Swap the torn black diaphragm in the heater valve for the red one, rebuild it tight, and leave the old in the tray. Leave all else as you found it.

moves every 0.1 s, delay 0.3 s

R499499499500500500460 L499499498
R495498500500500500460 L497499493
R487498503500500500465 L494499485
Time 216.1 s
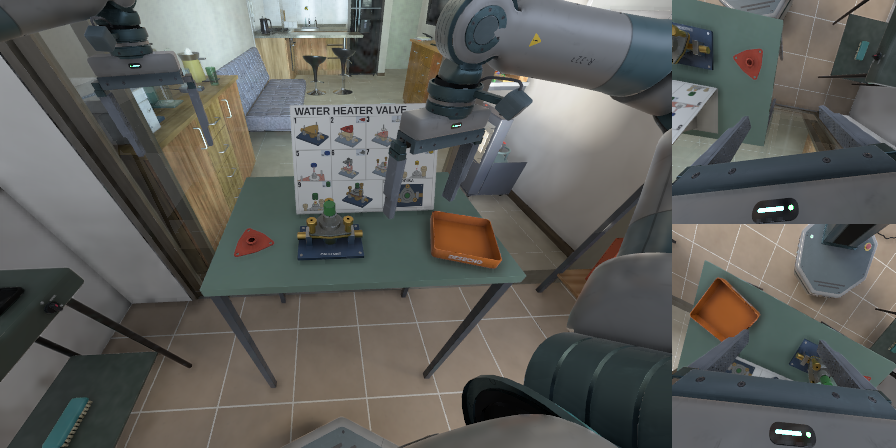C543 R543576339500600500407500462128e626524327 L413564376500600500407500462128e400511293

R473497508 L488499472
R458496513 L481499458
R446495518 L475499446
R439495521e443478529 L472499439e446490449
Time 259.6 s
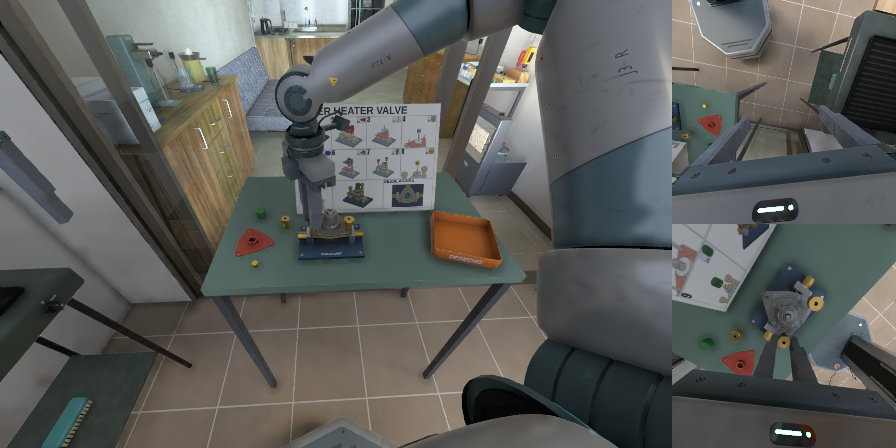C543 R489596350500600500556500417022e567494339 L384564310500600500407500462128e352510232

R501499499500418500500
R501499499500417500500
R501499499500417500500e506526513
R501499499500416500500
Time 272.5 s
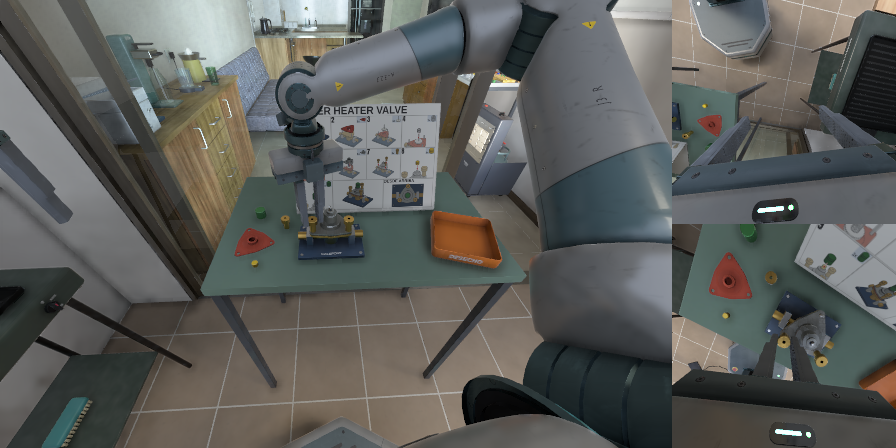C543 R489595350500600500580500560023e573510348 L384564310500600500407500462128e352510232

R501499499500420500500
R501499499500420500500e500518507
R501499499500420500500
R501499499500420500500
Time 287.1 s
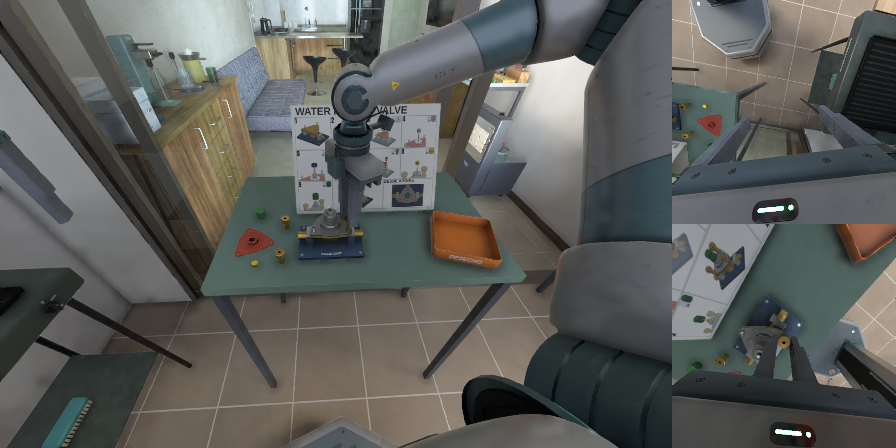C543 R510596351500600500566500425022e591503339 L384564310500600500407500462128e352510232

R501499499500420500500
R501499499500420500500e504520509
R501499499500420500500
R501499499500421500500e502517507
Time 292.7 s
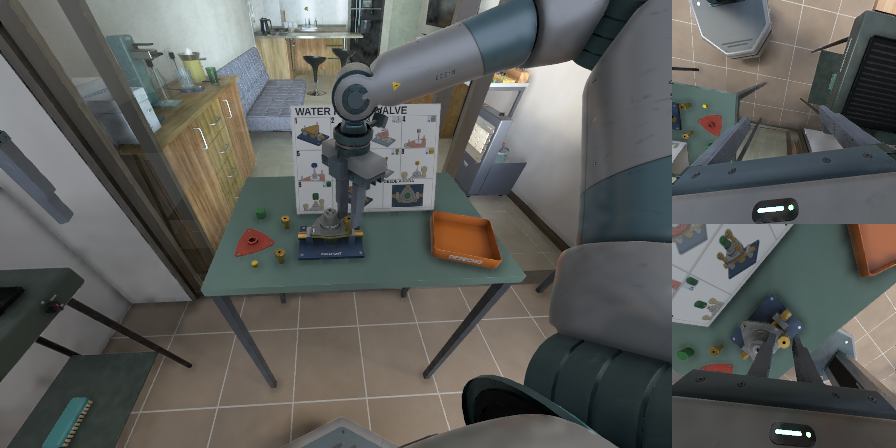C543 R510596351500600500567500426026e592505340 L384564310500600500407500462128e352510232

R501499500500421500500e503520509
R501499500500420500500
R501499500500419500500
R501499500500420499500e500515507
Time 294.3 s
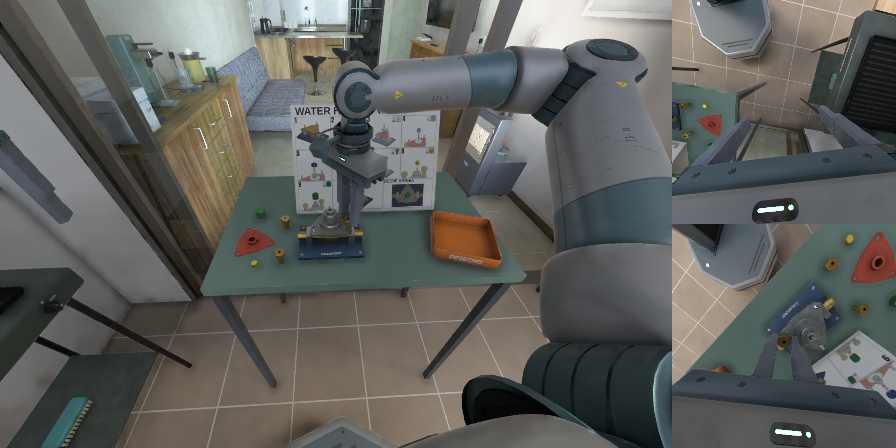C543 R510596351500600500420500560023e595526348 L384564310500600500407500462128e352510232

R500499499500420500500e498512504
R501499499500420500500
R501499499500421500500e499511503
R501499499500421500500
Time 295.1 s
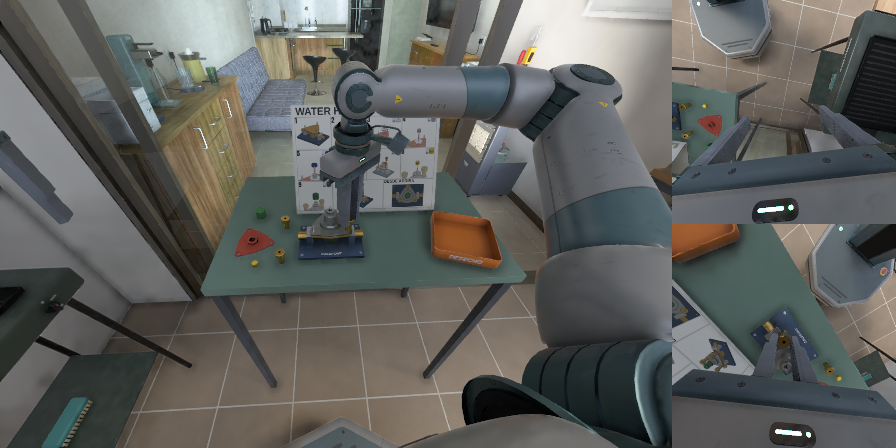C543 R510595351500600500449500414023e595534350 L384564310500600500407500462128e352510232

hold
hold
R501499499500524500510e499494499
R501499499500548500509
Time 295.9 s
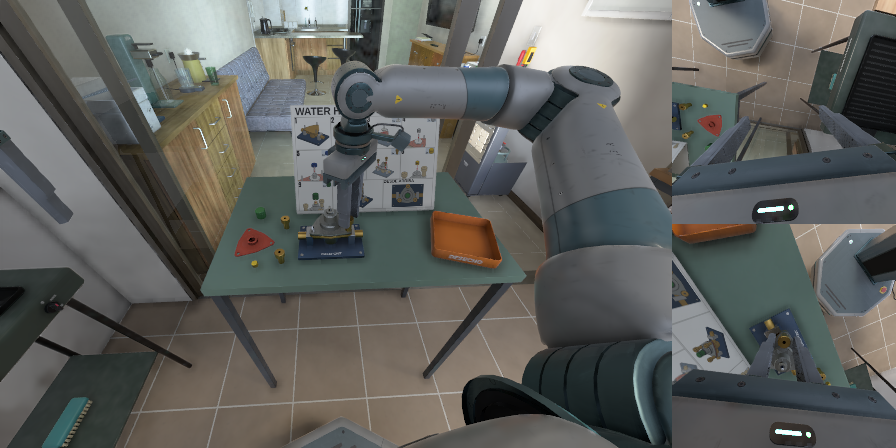C543 R510596351500600500432500426032e595533350 L384564310500600500407500462128e352510232

R500499499500580501500
R501499499500580501500e500487496
R501499499500580501500
R501499499500580500500e499485496
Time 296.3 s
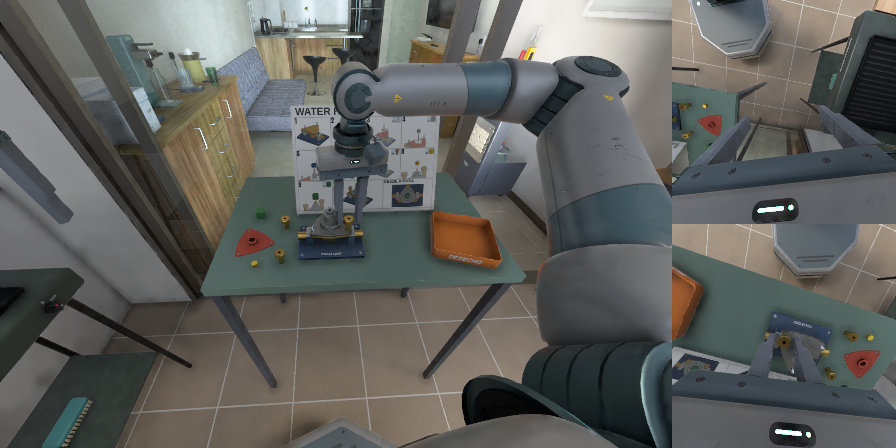C543 R510596351500600500400500501032e595529349 L384564310500600500407500462128e352510232

R501499499500580500500
R500499500500580500500
R500499500500580500500e499486496
R501499499500580500500
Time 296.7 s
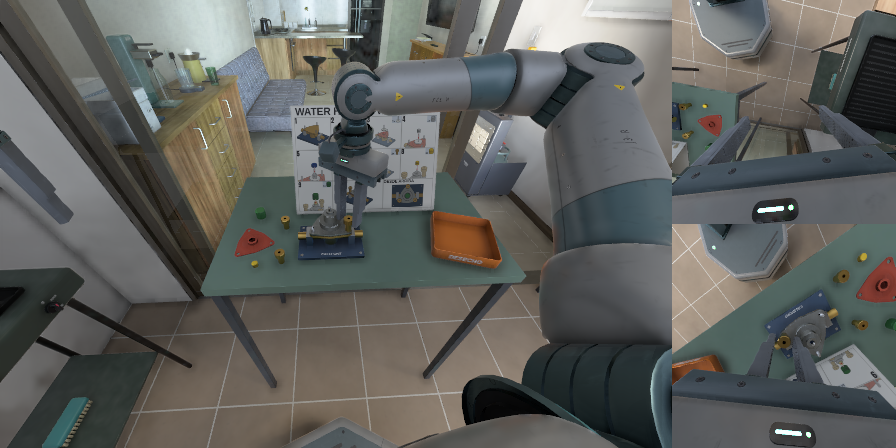C543 R510596351500600500436500577032e595525348 L384564310500600500407500462128e352510232

R501499499500580501500
R501499499501579500500e498486496
R501499499501579500500
R500499499501580500500e496484495
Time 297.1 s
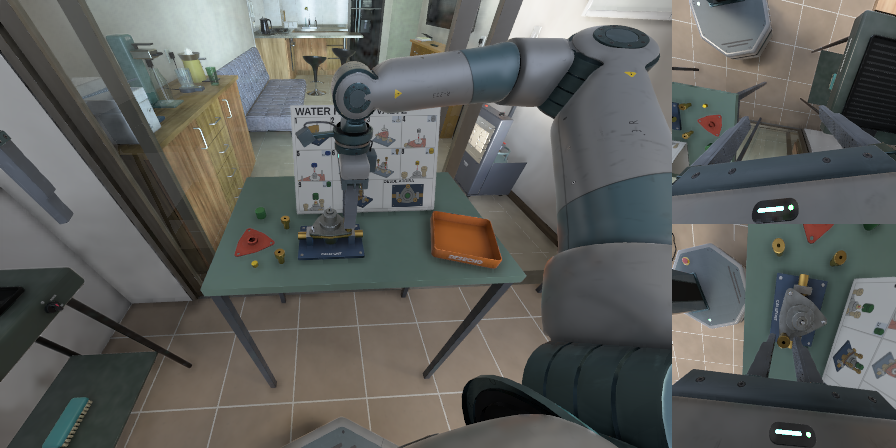C543 R510596351500600500516500599032e595521346 L384564310500600500407500462128e352510232

R500499499500580500500
R500499499500580501500e496484494
R501499500500580501500
R501499499500580501500
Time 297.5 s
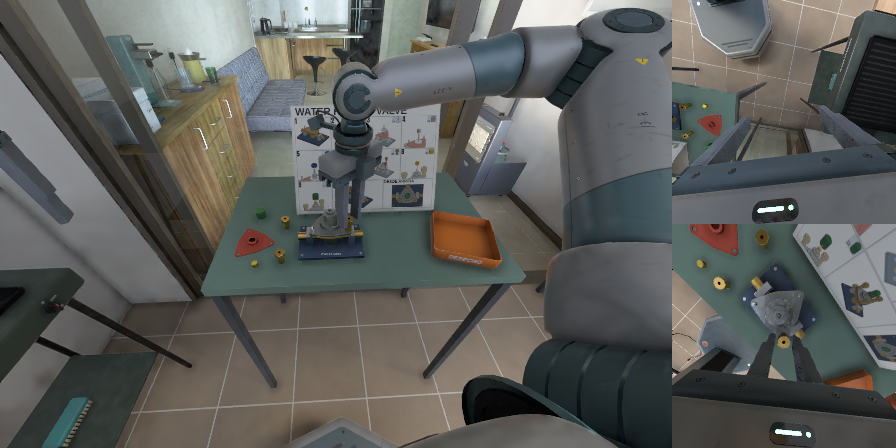C543 R510596351500600500585500553032e594516345 L384564310500600500407500462128e352510232

R501499499500580500500e494482493
R501499499500580500500
R500499499500577500500
R500499499500541500500
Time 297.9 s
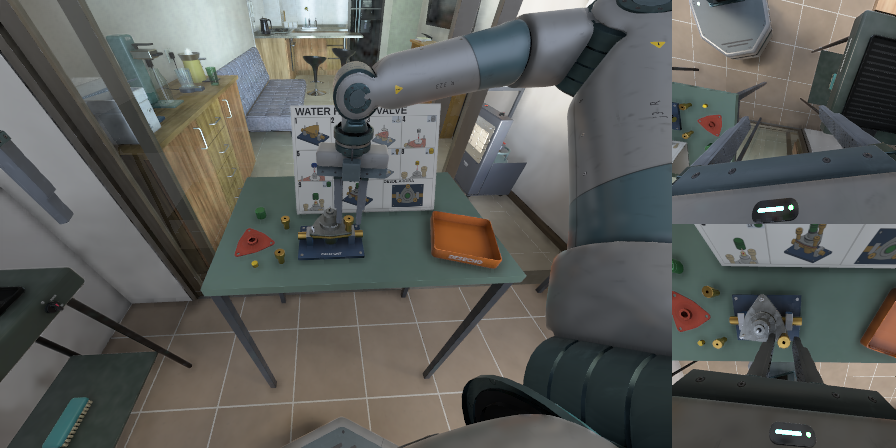C543 R510596351500600500596500471032e594511342 L384564310500600500407500462128e352510232

R500499499500495500468e498501502
R501499500500454500500e500511506
R501499500500432500500
R501499500500423500500
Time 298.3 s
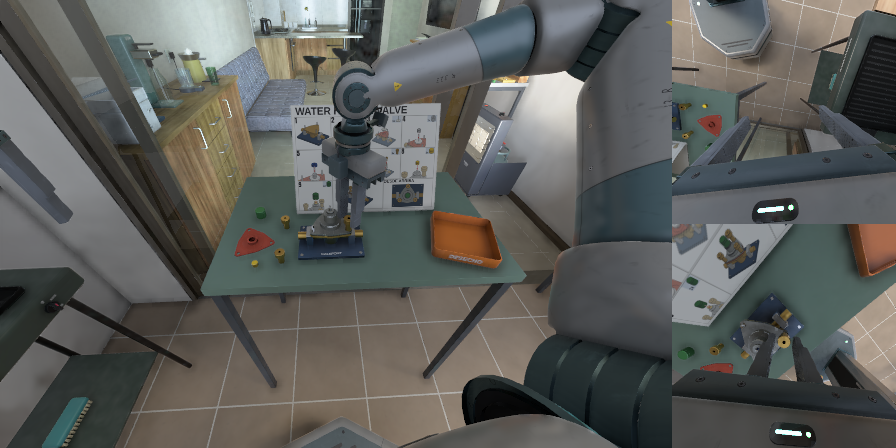C543 R510595351500600500566500425023e593507341 L384564310500600500407500462128e352510232

R501499500500421500500e502518508
R501499500500420500500
R501499500501420500500
R501499500501420500500e501517507
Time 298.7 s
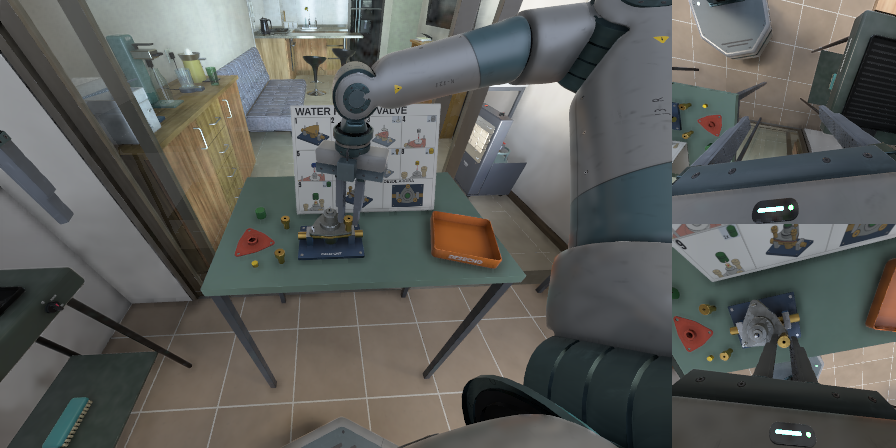C543 R510596351500600500600500491022e594513343 L384564310500600500407500462128e352510232

R501499500501420500500
R500499500500420500500
R500499500500420500500e499515506
R500499500500420500500
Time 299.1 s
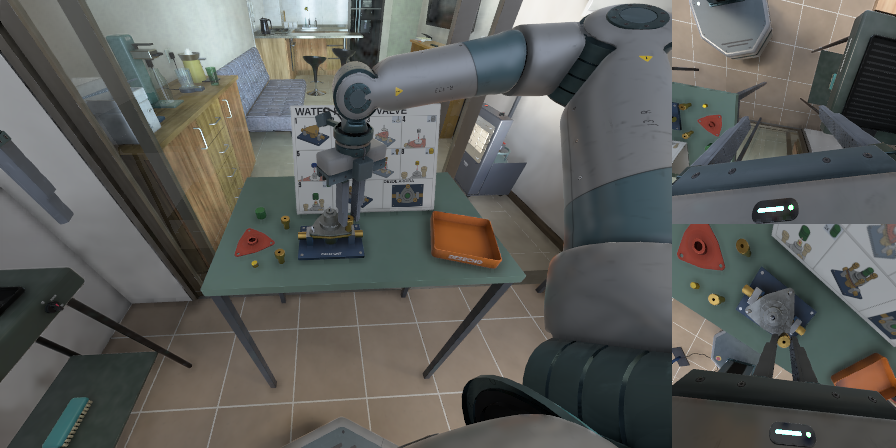C543 R510596351500600500572500569022e595518345 L384564310500600500407500462128e352510232

R500499500500420500500
R500499500500420500500e499513505
R500499499500420500500
R500499499500420500500
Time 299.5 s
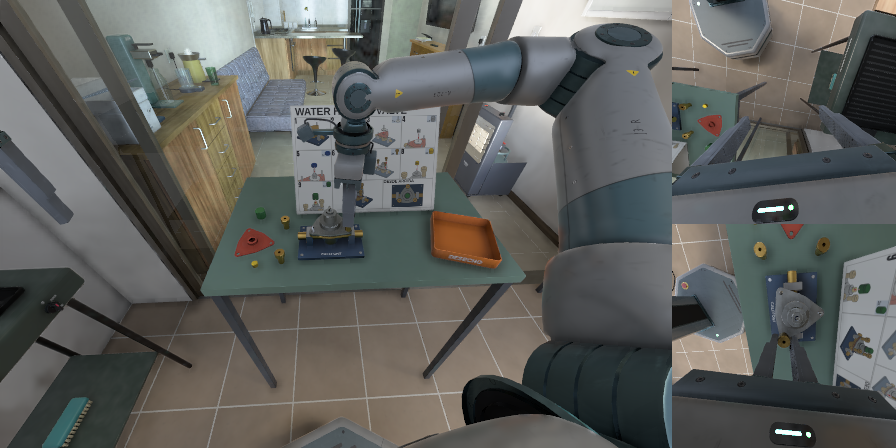C543 R510596351500600500495500600022e595523347 L384564310500600500407500462128e352510232

R500499499500420500500e499514505
R500499499500421500500
R500499499500421500500e499511504
R500499499500420500500
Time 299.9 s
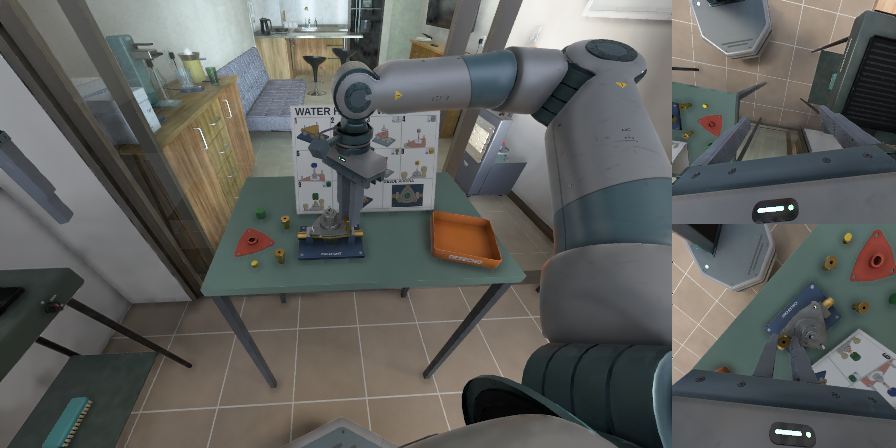C543 R510595351500600500421500562022e595527348 L384564310500600500407500462128e352510232

R501499499500420500500
R501499499500420500500e499511503
R501499499500420500500
R501499499500420500500
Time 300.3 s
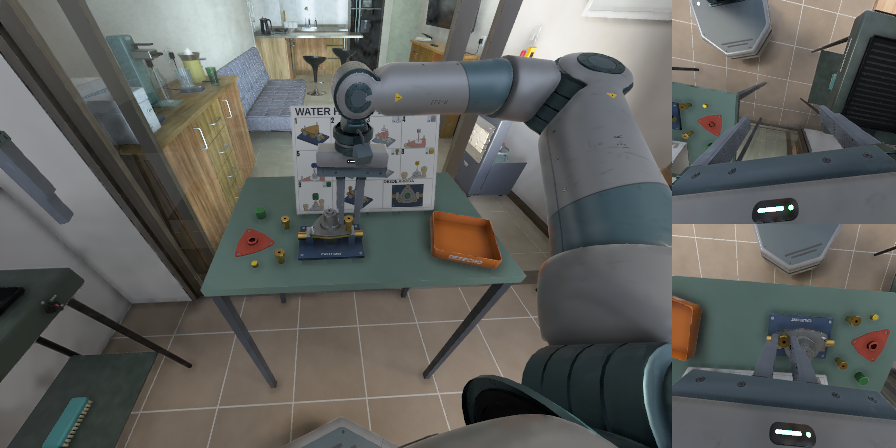C543 R510596351500600500402500481022e595531349 L384564310500600500407500462128e352510232

R501499499500435500500
R501499499500458500500
hold
hold
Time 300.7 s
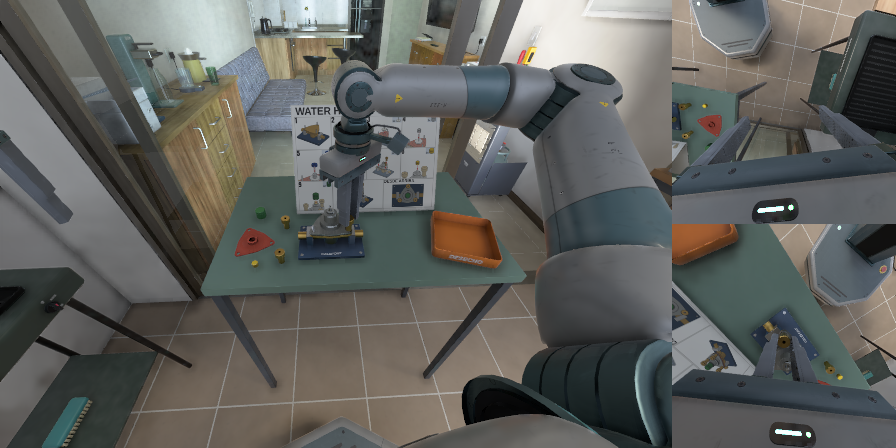C543 R510595351500600500448500415022e595534350 L384564310500600500407500462128e352510232

hold
hold
R501499499500504500510
R501499499500523500500e499494499
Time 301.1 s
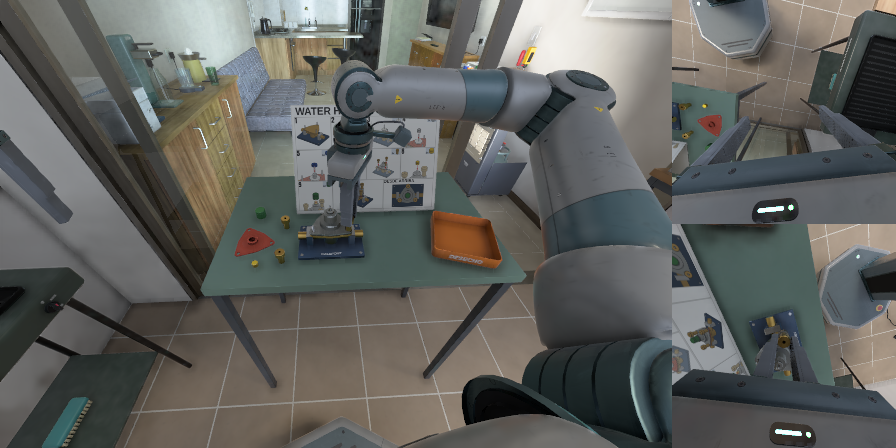C543 R510595351500600500464500407022e595535350 L384564310500600500407500462128e352510232

R501499499500546500500
R501499499500565500500
R500499499500574500500e498489498
R500499499500577500500
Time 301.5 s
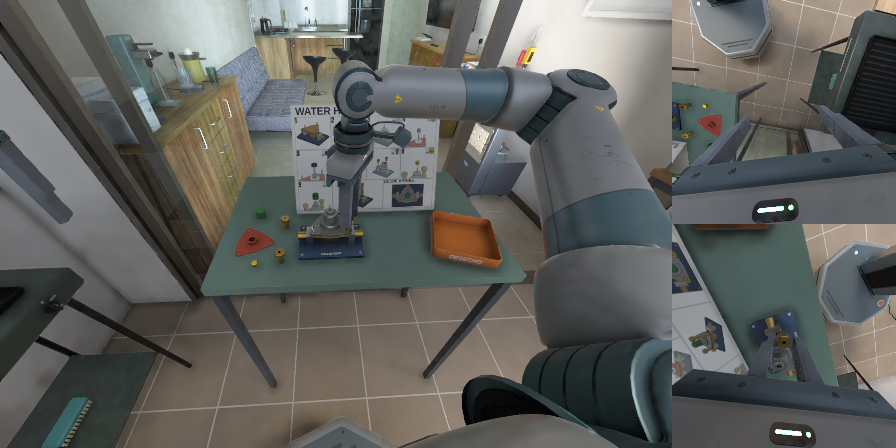C543 R510595351500600500447500415032e595534350 L384564310500600500407500462128e352510232

R500499499500578500500e499486497
R501500499500578500500
R501499499500579500500
R501499499500579500500e499489497
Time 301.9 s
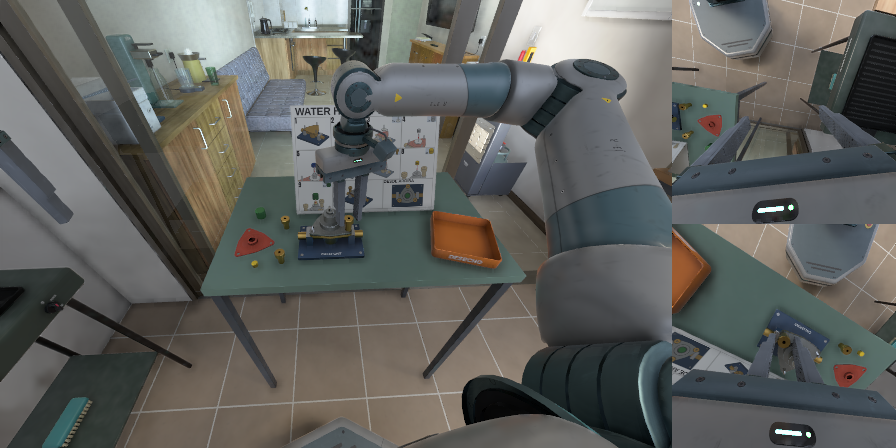C543 R510595351500600500402500479032e595531349 L384564310500600500407500462128e352510232

R501499499501579501500
R500499500501579501500e499487496
R500499499501579501500
R500499499500579500500e498485496
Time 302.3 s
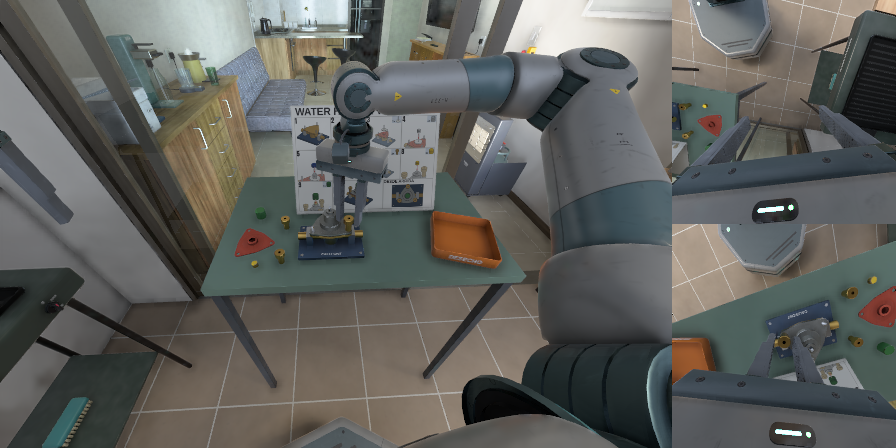C543 R510596351500600500419500559032e595527348 L384564310500600500407500462128e352510232

R501499499500578500500
R501500500500578500500
R501499499500578501500e498486495
R501500499500579501500
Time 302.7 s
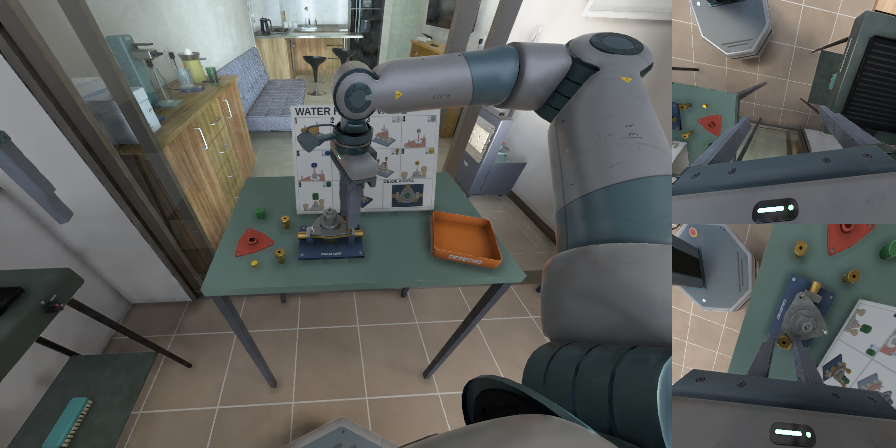C543 R510595351500600500490500600032e595522347 L384564310500600500407500462128e352510232

R501499499500580501500
R501499499500581500500e496484495
R500499499500582500500
R500499499500583500500
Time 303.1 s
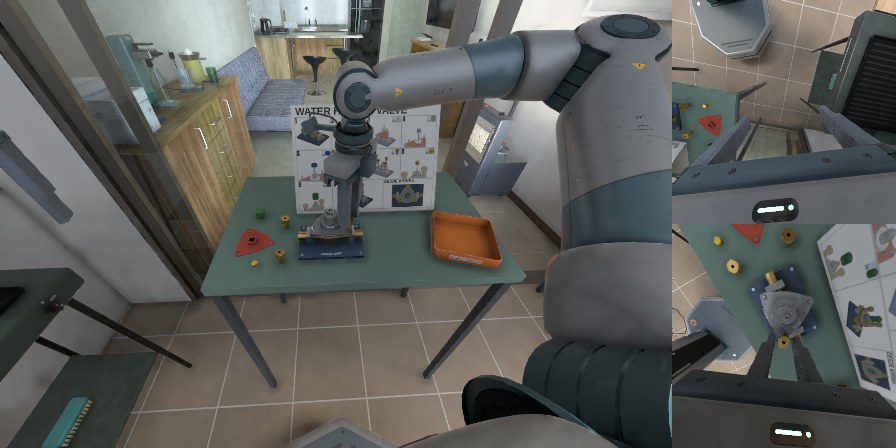C543 R510596351500600500568500573032e595518345 L384564310500600500407500462128e352510232

R500499499500583500500e494483494
R501499500500583500500
R501499500501583500500e493479492
R501499499501568500500
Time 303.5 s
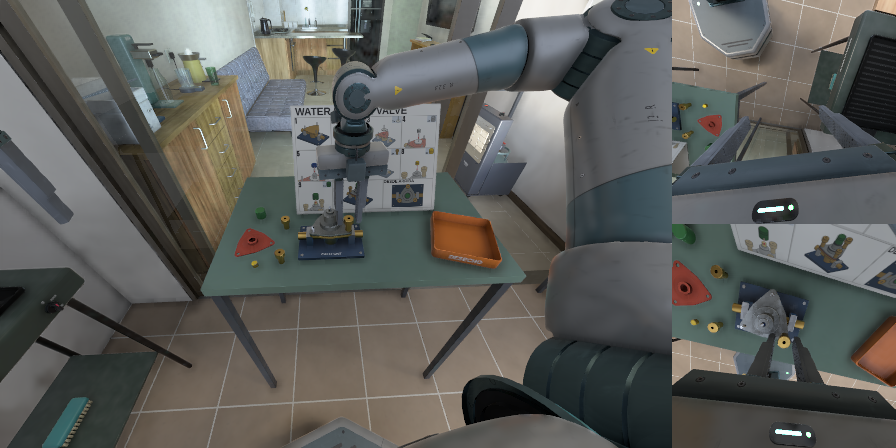C543 R510596351500600500600500494032e594513343 L384564310500600500407500462128e352510232

R500499499500524500500
R500499499500476500468e500506503
R501499500500441500500
R501499500500425500500
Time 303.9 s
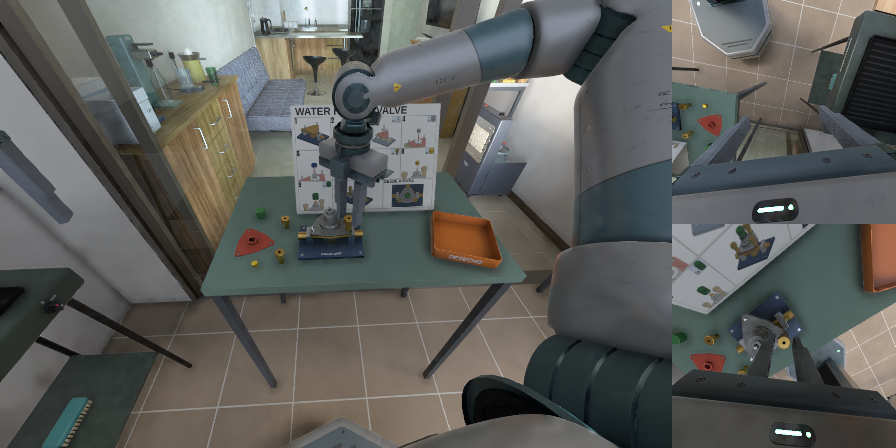C543 R510595351500600500570500429032e593508341 L384564310500600500407500462128e352510232

R501499500500420500500e503519508
R501499500500418500500
R501499500500417500500
R501499500500417500500e501517507
